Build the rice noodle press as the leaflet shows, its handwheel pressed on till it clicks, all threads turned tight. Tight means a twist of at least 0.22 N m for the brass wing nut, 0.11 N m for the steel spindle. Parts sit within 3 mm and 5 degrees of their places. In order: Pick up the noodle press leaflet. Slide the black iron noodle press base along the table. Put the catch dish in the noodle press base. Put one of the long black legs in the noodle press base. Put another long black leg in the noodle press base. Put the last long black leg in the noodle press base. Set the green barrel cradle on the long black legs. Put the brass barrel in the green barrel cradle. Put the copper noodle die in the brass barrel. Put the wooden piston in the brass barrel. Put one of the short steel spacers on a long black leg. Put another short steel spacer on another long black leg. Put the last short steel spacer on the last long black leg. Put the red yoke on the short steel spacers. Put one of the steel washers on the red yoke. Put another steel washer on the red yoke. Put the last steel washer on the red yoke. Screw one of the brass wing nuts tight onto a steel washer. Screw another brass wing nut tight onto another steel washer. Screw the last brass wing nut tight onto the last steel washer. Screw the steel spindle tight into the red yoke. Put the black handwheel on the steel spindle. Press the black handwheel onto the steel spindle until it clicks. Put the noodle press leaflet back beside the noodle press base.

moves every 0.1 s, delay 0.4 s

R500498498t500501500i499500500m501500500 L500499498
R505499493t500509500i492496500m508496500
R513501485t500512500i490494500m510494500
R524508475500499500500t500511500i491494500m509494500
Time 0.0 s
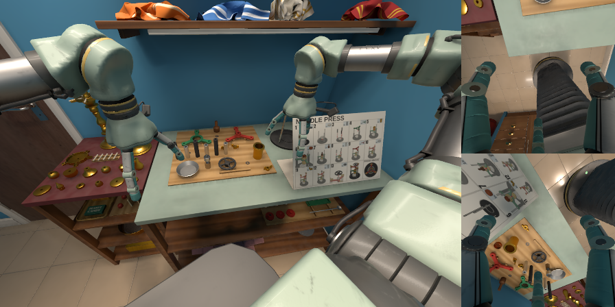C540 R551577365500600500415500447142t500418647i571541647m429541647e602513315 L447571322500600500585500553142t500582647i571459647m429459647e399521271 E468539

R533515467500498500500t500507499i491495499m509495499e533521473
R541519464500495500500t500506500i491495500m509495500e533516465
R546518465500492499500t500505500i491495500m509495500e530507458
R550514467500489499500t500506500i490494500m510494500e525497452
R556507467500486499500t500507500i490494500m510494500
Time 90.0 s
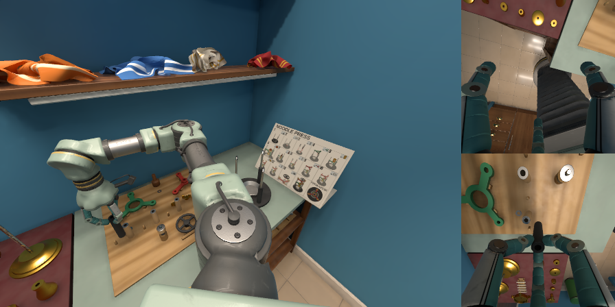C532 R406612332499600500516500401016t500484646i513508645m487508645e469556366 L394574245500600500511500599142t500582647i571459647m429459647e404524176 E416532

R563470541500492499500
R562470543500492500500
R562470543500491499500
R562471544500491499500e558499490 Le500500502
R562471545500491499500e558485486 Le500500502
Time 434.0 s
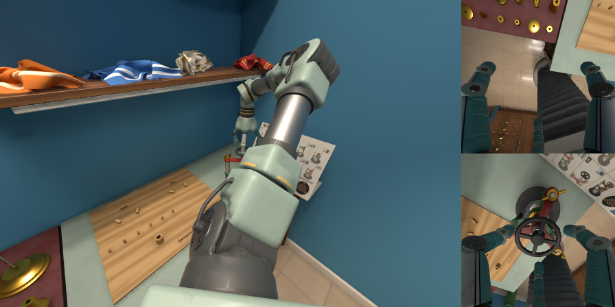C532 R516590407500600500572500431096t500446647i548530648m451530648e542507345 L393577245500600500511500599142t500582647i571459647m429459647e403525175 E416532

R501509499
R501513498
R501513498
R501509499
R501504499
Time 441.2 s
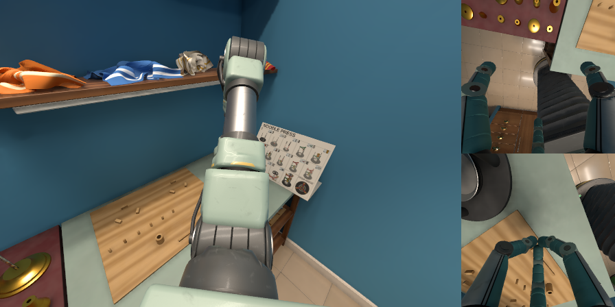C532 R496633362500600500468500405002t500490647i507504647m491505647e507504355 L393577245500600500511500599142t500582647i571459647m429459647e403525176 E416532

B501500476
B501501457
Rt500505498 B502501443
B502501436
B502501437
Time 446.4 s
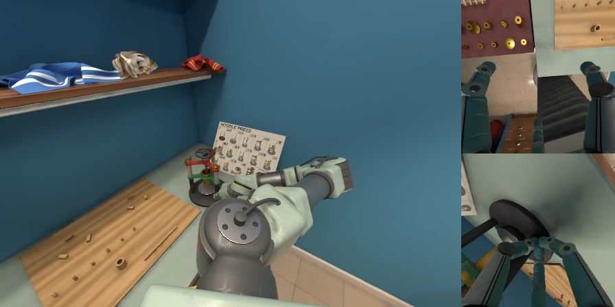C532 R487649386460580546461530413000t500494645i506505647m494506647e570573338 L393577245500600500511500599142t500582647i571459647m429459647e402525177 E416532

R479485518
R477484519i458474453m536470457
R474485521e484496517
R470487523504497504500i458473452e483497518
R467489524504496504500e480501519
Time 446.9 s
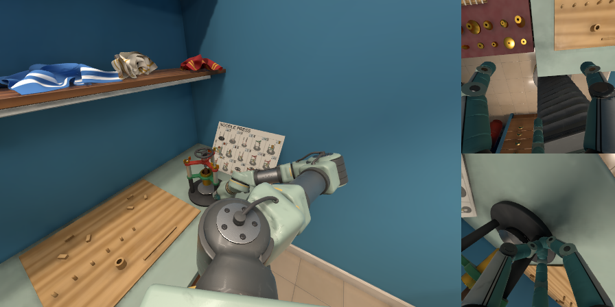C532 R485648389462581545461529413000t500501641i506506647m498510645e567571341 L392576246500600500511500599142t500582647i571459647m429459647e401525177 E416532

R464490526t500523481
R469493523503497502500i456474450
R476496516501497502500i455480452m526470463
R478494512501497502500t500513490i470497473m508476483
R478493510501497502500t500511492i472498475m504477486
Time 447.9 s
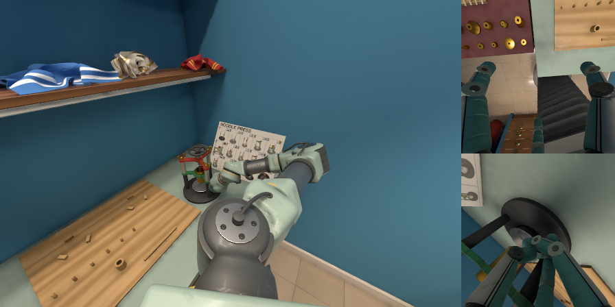C532 R476645400459579545465531412026t500516634i498481637m528506628e558568350 L392577245500600500511500599142t500582647i571459647m429459647e401525176 E416532

R469495520498501499500t500502499i471502475
R474495523497502498500t500476517i509524513m464500522
R476496517496500497500t500476517
R475496513497500497500
R479496508
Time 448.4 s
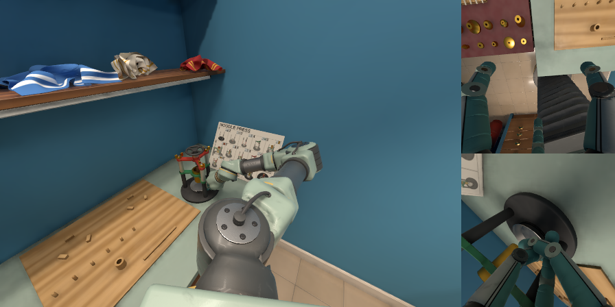C532 R469645404454577544469533411034t500520629i495478633m532502624e554569354 L392577246500600500511500599142t500582647i571459647m429459647e401525177 E416532

R481494503
hold
R484494498500501497500
hold
hold
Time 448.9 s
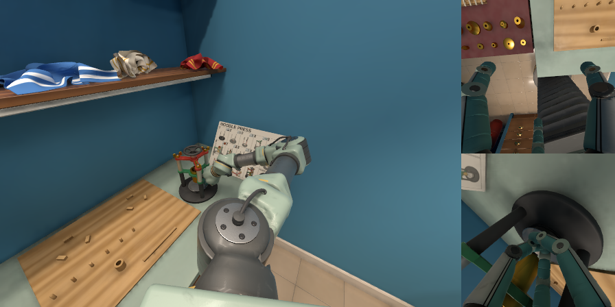C532 R465645410453578541470530409008t500504643i508486644m515505639e548566357 L392577245500600499511501599142t500582647i571459647m429459647e402525174 E416532

Ri495514502
Rm482498507
hold
Rm482498507
hold
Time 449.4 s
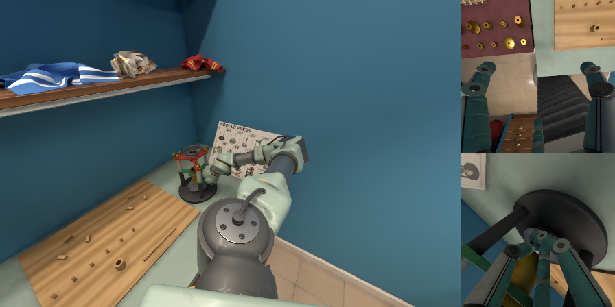C532 R463644411451577541471530409006t500502644i509488644m514505639e547566358 L392577245500600500511500599142t500582647i571459647m429459647e401525175 E416532

Ri495513502m482498507
hold
Ri495512502
Rm482499507
hold
Ri495511502m482499507
hold
Rm482499507
hold
hold
hold
Ri495509501
Rm482499507
Ri495509502m482500507
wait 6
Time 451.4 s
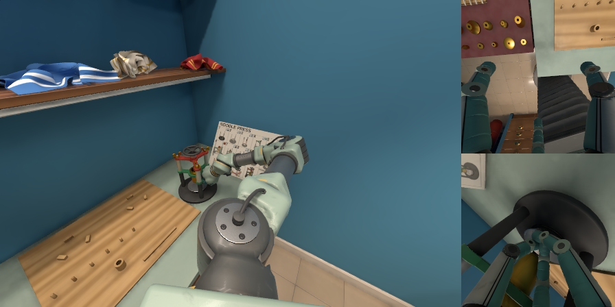C532 R463645411452577541471530409002t500499645i511490647m510506639e547567358 L392577244500600500511500599142t500582647i571459647m429459647e401525175 E416532

hold
Ri494507500m484499506
Rm485499506
Rt500498501
hold
Ri493507500
hold
hold
hold
hold
hold
hold
hold
hold
Rm486498506
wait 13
Ri493508500
hold
Ri493508499
hold
hold
hold
Ri492507499m487498505
hold
hold
Rt500499500m487497505
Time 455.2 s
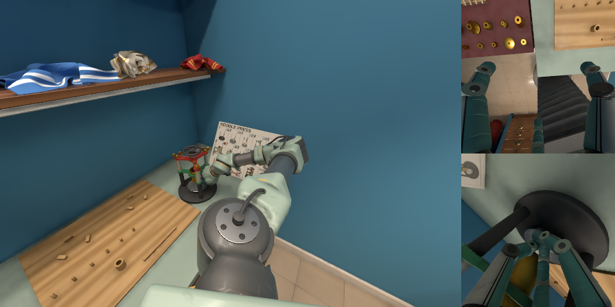C532 R463645411452577541471530409002t500499645i511491647m510506640e547567358 L392577244500600500511500599142t500582647i571459647m429459647e401525175 E416532

hold
Rt500499501
Rt500499501i491507499m488497505
hold
Rt500498501i492507500m487497506
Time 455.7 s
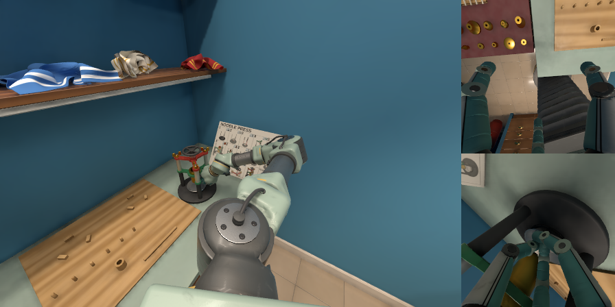C532 R462645411453578541471530409002t500499645i511491647m510506639e546567358 L392577245500600500511500599142t500582647i571459647m429459647e402525175 E416532

hold
hold
Rt500498501i493508499m486498505
hold
hold
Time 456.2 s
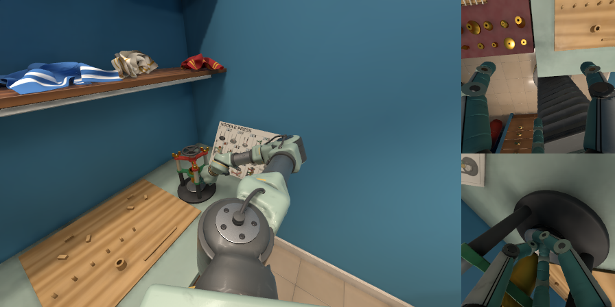C532 R462644411453578541471530409002t500499645i511491647m510507640e546566359 L393577245500600500511500599142t500582647i571459647m429459647e402525175 E416532

Rt500499500i491507499m488497505
Ri491506499
Rm488496505
Ri490506499m489496505
Ri490506498
Ri491507498
Rt500499501m488497505
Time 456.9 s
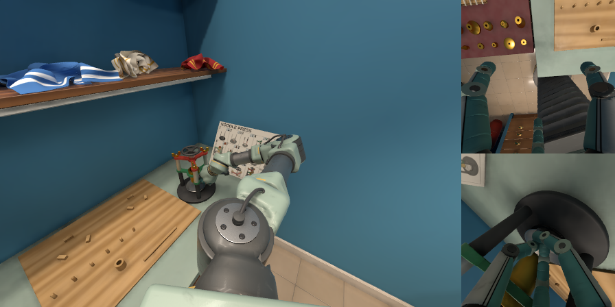C532 R462644411454579541470531409002t500499645i511491647m509507639e546566359 L393577245500600500511500599142t500582647i571459647m429459647e403525175 E416532

hold
hold
hold
Ri491507499
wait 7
Ri490507499
hold
hold
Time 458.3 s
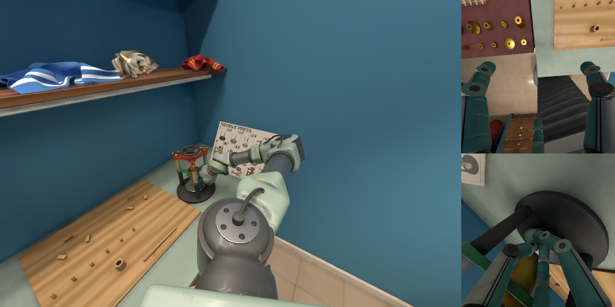C532 R461644411455579542470531410001t500499645i511491647m509507639e546566359 L393577245500600500511500599142t500582647i571459647m429459647e403525175 E416532

Rt500498501
hold
hold
hold
hold
Rm488497505
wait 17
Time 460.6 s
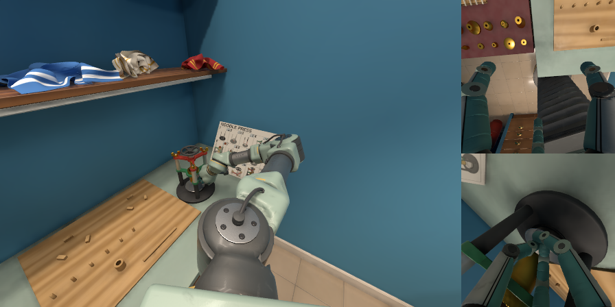C532 R461644411455579542470531410001t500499645i511491647m509507640e546566360 L393577245500600500511500599142t500582647i571459647m429459647e403525175 E416532

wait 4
R508500499
R516502500
R524502501
R527501501
R528499501
R528499499t500497501i492505498m490500505
R529497495t500491502i497508499m485503506
R529497490t500479502i507514500m474509507
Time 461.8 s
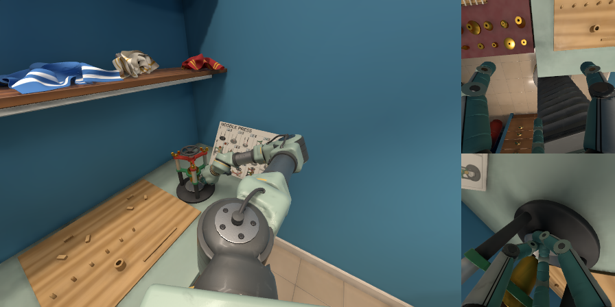C532 R466644412455579541470531410001t500499645i511491647m508507639e548566358 L393577245500600500511500599142t500582647i571459647m429459647e403525175 E416532

R530496487t500472502i515519500m467513506
R530496485t500477501i514515500m474508503e519492485
R527496486i510511500m486503501e517492486
R524496488e514491488
R515497492i501504500e509496492
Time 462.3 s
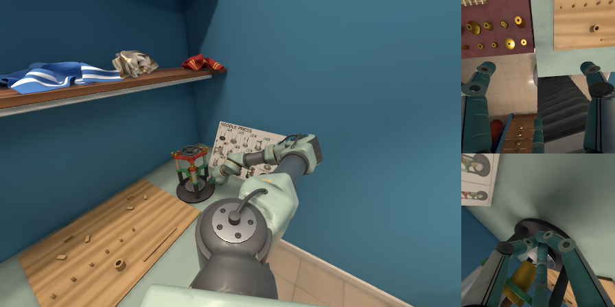C532 R478644410455579542470531410012t500486647i514500647m492512645e556563353 L393577245500600500511500599142t500582647i571459647m429459647e403525175 E416532

Rm500499500e502497498
Ri500501500m500499500
hold
R501499499
R500498497
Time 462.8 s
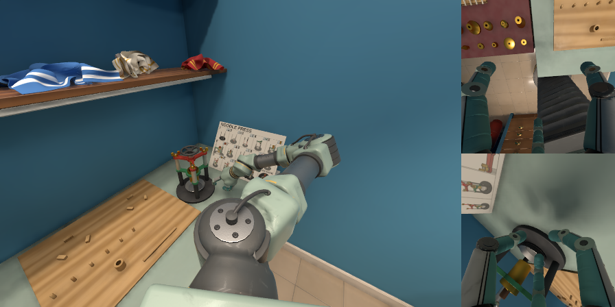C532 R487643406455579542470531410045t500469647i526514647m474517646e563560347 L393577245500600500511500599142t500582647i571459647m429459647e403525176 E416532

R496498490t500501500i500501500m500499500
R490498480500501500500
R482498469499502499500
R476498461499504499500
R470497458499504499500
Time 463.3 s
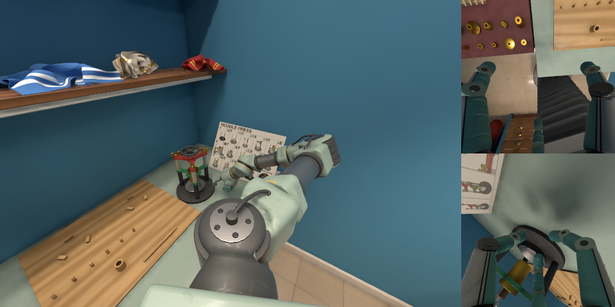C532 R487644406455579541470530410045t500469647i526514647m474516646e563560347 L393578245500600500511500599142t500582647i571459647m429459647e403526175 E416532

R466497460499505499500
R465496466499504498500e478515518
R465496474498505498500e472509524
R471497483
R477497491498504499500
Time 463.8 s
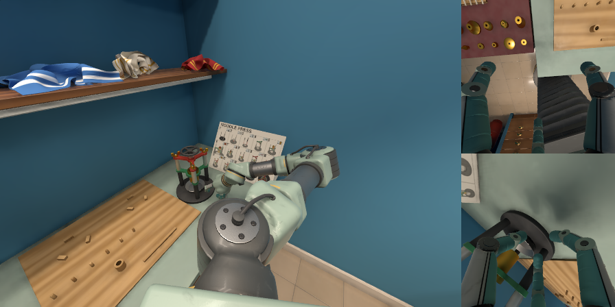C532 R478644392457580542467530410044t500470647i526515647m473515646e565568345 L393577245500600500511500599142t500582647i571459647m429459647e403526176 E416532

R487498496
hold
hold
hold
R497499504
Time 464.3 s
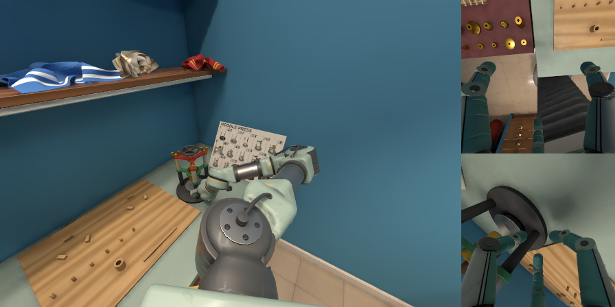C532 R466642384462582543462529412044t500470647i526515647m473515646e556572352 L393577245500600500511500599142t500582647i571459647m429459647e403525176 E416532

R493499508
R489498512
R488498513
R489498513
R490498512
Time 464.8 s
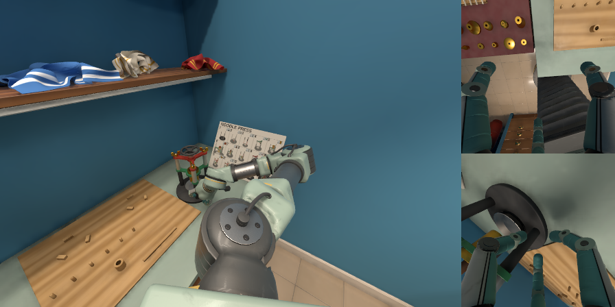C532 R464643384463582543462528412044t500470647i526515647m473515646e553572354 L393577245500600500511500599142t500582647i571459647m429459647e403525176 E416532

R493498507
hold
hold
Rt500504500i496498500m503498500
Rt500512500i489494500m510494500
